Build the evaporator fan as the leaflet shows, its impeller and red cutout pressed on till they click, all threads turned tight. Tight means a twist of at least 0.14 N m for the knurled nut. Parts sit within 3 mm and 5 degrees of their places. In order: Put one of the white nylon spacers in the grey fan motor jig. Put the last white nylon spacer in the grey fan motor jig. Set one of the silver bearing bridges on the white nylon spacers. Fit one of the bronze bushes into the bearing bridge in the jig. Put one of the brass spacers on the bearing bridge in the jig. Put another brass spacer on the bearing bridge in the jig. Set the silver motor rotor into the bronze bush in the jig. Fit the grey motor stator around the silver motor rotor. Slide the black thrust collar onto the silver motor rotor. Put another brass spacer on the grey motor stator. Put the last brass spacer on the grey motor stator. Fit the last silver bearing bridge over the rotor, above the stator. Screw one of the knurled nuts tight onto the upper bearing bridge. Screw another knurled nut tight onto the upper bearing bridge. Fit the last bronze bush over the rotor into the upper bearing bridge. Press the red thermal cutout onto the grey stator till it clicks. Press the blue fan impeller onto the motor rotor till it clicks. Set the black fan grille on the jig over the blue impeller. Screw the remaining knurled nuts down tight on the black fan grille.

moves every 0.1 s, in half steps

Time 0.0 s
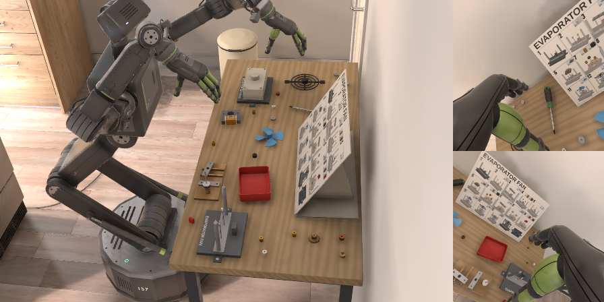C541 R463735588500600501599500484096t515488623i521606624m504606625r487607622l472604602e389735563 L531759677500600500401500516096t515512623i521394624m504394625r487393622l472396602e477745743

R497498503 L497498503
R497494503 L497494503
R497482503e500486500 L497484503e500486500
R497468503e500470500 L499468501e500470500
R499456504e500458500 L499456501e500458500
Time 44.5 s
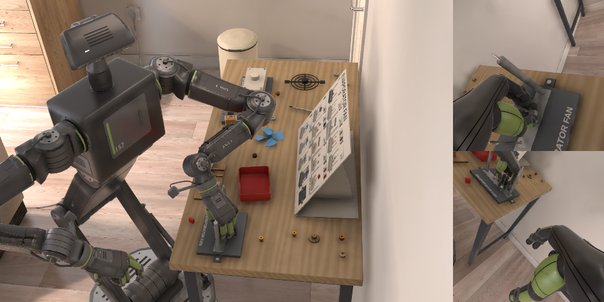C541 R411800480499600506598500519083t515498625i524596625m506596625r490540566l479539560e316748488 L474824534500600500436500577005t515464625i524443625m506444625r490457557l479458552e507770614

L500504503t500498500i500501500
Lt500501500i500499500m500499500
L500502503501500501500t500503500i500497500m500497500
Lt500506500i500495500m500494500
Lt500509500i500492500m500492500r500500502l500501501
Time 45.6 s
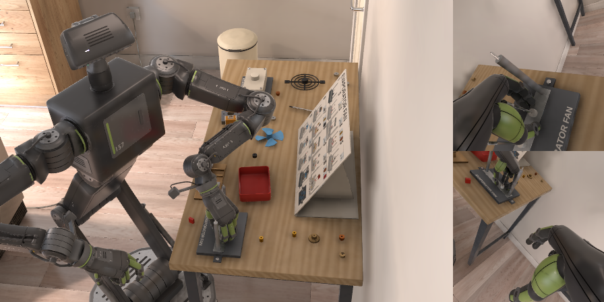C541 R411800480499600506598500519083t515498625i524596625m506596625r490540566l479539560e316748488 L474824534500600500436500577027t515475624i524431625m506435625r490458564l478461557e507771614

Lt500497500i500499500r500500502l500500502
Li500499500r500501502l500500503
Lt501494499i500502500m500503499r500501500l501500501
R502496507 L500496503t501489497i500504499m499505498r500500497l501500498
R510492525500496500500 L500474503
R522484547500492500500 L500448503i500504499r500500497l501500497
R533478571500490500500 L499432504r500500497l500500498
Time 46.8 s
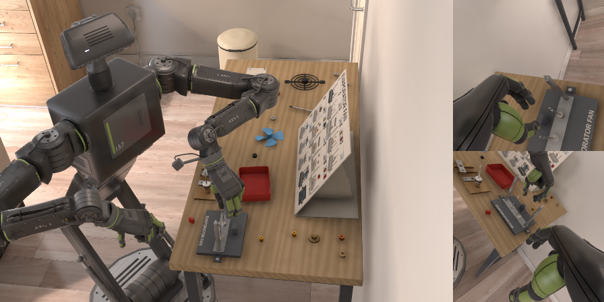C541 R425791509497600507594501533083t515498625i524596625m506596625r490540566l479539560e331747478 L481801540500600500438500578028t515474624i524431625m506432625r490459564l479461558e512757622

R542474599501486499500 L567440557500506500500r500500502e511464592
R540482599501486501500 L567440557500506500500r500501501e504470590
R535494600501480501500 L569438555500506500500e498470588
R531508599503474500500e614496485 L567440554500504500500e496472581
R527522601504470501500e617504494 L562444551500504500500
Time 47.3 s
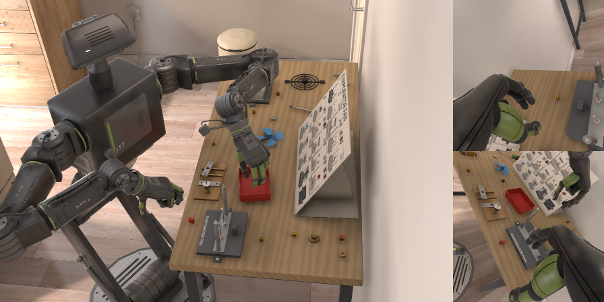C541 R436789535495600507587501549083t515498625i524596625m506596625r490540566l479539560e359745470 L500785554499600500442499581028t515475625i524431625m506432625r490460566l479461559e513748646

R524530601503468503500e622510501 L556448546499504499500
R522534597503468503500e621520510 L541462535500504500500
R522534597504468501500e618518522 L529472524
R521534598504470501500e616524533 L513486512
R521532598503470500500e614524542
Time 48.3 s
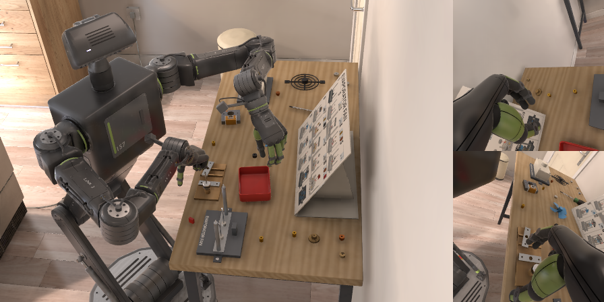C541 R451808587485599507547501588083t515498625i524596625m506596625r490540566l479539560e420758491 L511776562499600500444500583028t515475625i524431625m506432625r490460566l479461559e510746657

R543542583501482501500
R540540578501482501500
R537536569503484500500e536556576
R528526553503488500500e517562559
R517516535e508552545
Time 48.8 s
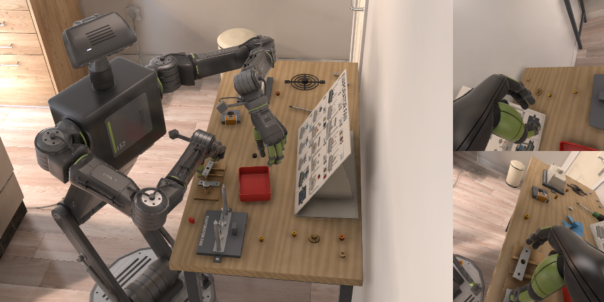C541 R462818607482598506532501595083t515498625i524596625m506596625r490540566l479539560e432770512 L511776562499600500444500583028t515475625i524431625m506432625r490460566l479461559e510745656

R506508517500498500500e502528524
hold
hold
hold
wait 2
R497498497 L496498499
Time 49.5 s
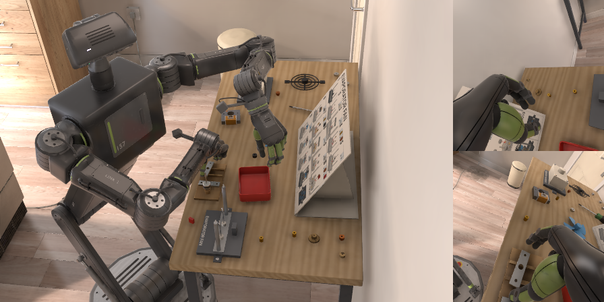C541 R463820609482598505532501595083t515498625i524596625m506596625r490540566l479539560e433774515 L511776562499600500444500583028t515475625i524431625m506432625r490460566l479461559e510745656

L494498497
R497498497
hold
hold
hold
R496512502501498499500
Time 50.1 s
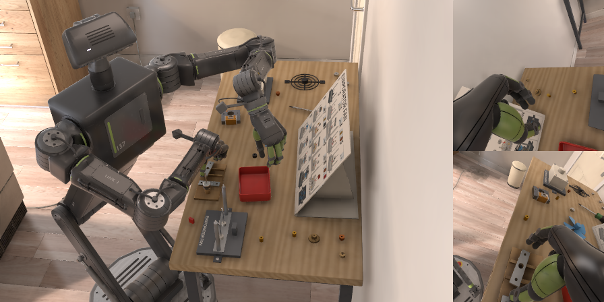C541 R463820609482598505532501595083t515498625i524596625m506596625r490540566l479539560e432774515 L510776562499600500444500583028t515475625i524431625m506432625r490460566l479461559e511745656

R494524503
R494524503
R497514500e493522507
R497508500
hold
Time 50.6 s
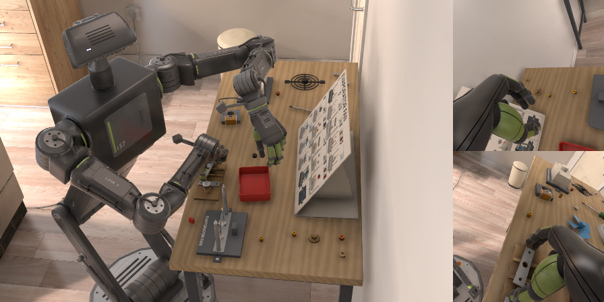C541 R463824610482598506531500595083t515497624i524596625m506596625r490540566l479539560e431778516 L510776562499600500444500583028t515475625i524431625m506432625r490460566l479461559e511745656

hold
Rt500505500i500494500m500495500
hold
Ri500494500m500495500
Rt500506500i500494500m500495500
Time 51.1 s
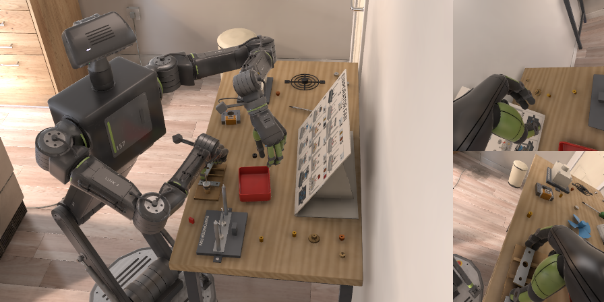C541 R463825609482598505531500595076t515499624i524589625m506590625r490540566l479539560e431778516 L510776562499600500444500583028t515475625i524431625m506432625r490460566l479461559e511745656

Rt500506500i500494500m500495500
Rt500507500i500494500m500495500
Rt500507500i500495500m500495500
Rt500501500i500499500m500495500
Rt500506501i500498500m500498500
Rt500515500i499494500m500495499r500500498l500501498
Rt501524499i499490499m500492498r500500497l501500497
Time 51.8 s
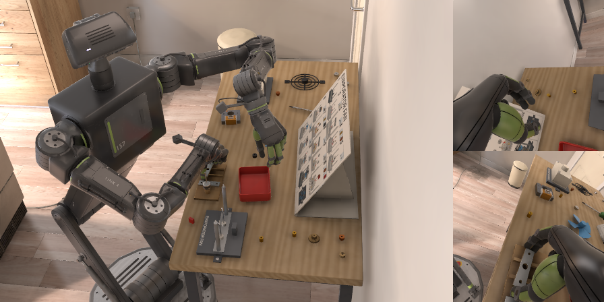C541 R463825609482598506531500595066t515503624i524584625m506585626r490540566l479539559e431779516 L510776562499600500444500583028t515475625i524431625m506432625r490460566l479461559e511745656

Rt501526498i499488499m500490498l501501497
Ri499487499m500489498r500500497l501501497
Rr500500497
Rr500500497l500500498
Rr500500497l500500498
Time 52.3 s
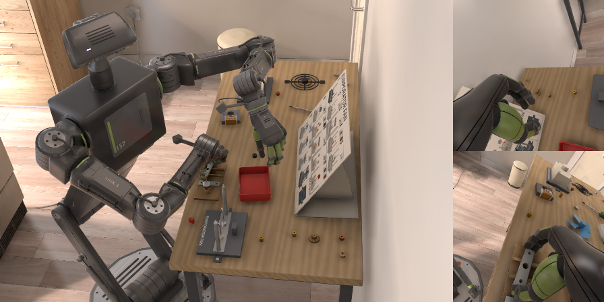C541 R463825609482598506531500595064t515505624i524584625m506585625r490540561l479540554e431779516 L510776562499600500444500583028t515475625i524431625m506432625r490460566l479461559e511745656

hold
R497494500r500501497l500501498 L497498497
R499474499 L505508480500494500500
R498450496 L512520460500488500500
R501436484r499501499l500501499 L521530438500484500500
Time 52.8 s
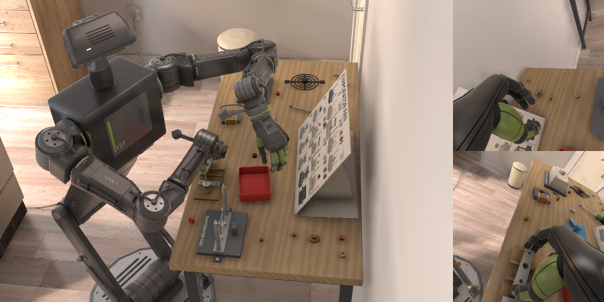C541 R463818609482598506531500595064t515505624i524584625m506585625r490541557l479541552e431776515 L513779556499600500439499579028t515475625i524431625m506432625r490460566l479461559e512746652

R503428470500498500500 L528538425499480499500
R505422453e501444466 L532544421500476497500
R506416443500496500500r500501499l500500499e498414452 L534548422500476497500
R509414437500496500500e494412456 L541554432499476499500
R512412437501496501500e487438464 L547560443499476499500
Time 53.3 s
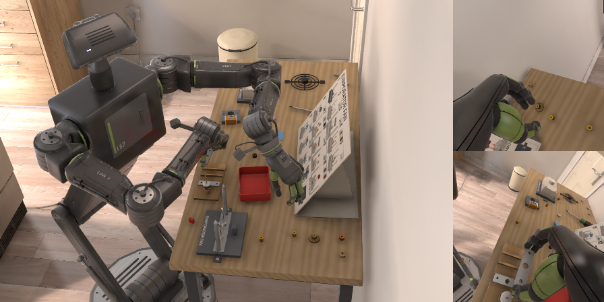C541 R465797595482598505528500596064t515505624i524584625m506585625r490542556l478542551e431759505 L523793536499600500424499565028t515475625i524431625m506432625r490460566l479461559e513751631

R511420432501496501500e482460467 L555566455499478499500
R512430424500494503500e477472466 L559570465499478499500
R515442413499494501500e473480464 L567566475499478499500
R516456406500494500500e472488466 L574562484499480499500
R517474402501492501500e472496469 L581552498499480499500
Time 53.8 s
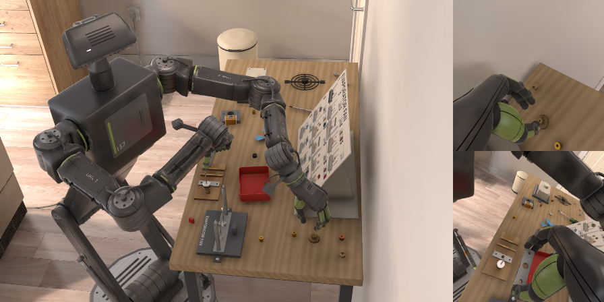C541 R470781572481598505523499597064t515505624i524584625m506585625r490542556l478542551e424751495 L541811528499600500413499549028t515475625i524431625m506432625r490460566l479461559e511759619

R517494399500492503500 L584546506500480497500
R516520403499494501500 L581540512500484497500
R516540409500494500500e480534484 L573534513499486499500
R515552416500494500500e483538489 L554524509499488499500
R512558424500494500500 L536514506499492499500
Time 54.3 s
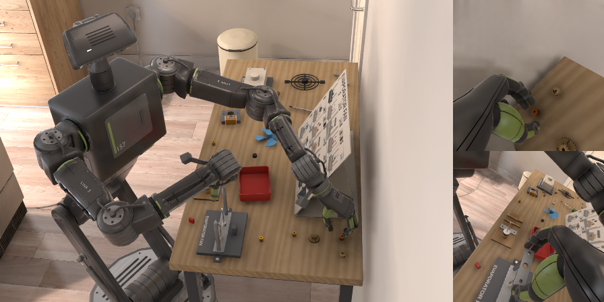C541 R475790547480598505517499599064t515505624i524584625m506585625r490542556l478542551e417757489 L560820530499600500407500536028t515475625i524431625m506432625r490460566l479461559e508764613

R506564449 L516504504
R502566474 L504500504501498499500
R500556494
R497542500
R499522501
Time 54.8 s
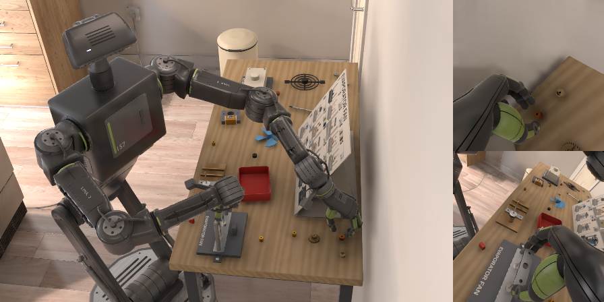C541 R475805542480598505516499599064t515505624i524584625m506585625r490542556l478542551e415766489 L562821531500600500406500535028t515475625i524431625m506432625r490460566l479461559e508764611

hold
hold
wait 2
R496500502497502497500
R496504502496502496500
R497502500
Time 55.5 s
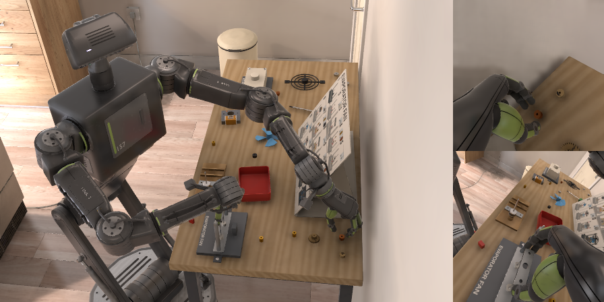C541 R476806542481598503517500599064t515505624i524584625m506585625r490542556l478542551e414766489 L562821531500600500406500535028t515475625i524431625m506432625r490460566l479461559e508764611

hold
hold
R499500501
R497502500
R497504500
R497504500
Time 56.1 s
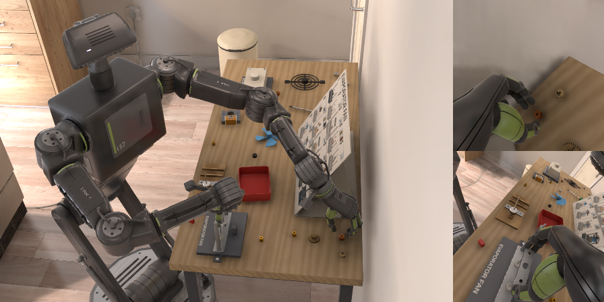C541 R476807542481598503517500599064t515505624i524584625m506585625r490542556l478542551e414767489 L562821531500600500406500535028t515475625i524431625m506432625r490460566l479461559e508764611

R497504500
R497502500
hold
hold
R499500501501500501500
R499502501
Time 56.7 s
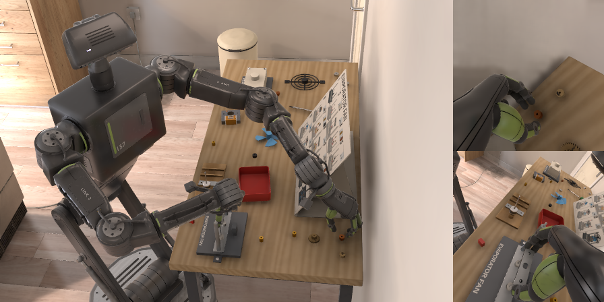C541 R476808542481598503517500599064t515505624i524584625m506585625r490542556l478542551e414767489 L562821531500600500406500535028t515475625i524431625m506432625r490460566l479461559e508764611

R496506502
R496506502
R497506500
R497506500
R497508500
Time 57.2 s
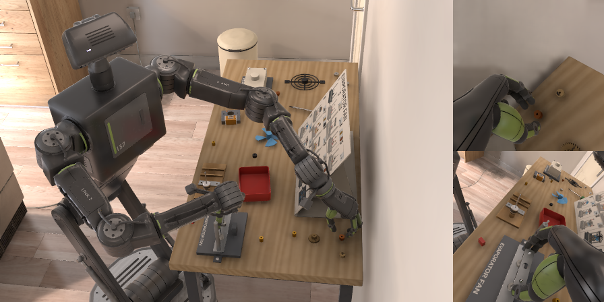C541 R476810542481598504517500599064t515505624i524584625m506585625r490542556l478542551e414768490 L562821531500600500406500535028t515475625i524431625m506432625r490460566l479461559e508764611

R497506500
hold
hold
hold
R497510500e504498501
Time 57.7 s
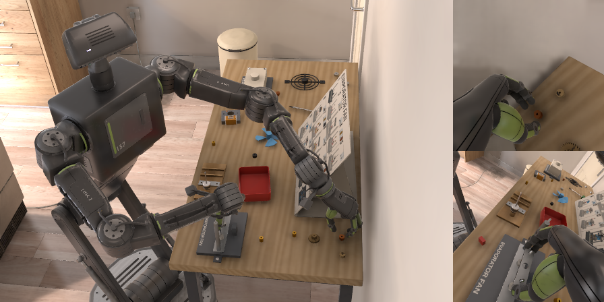C541 R476812542481598504517500599064t515505624i524584625m506585625r490542556l478542551e414769490 L562821531500600500406500535028t515475625i524431625m506432625r490460566l479461559e508764611

R497522500499500501500
R497534500
R499540501
R497536500
R497524500
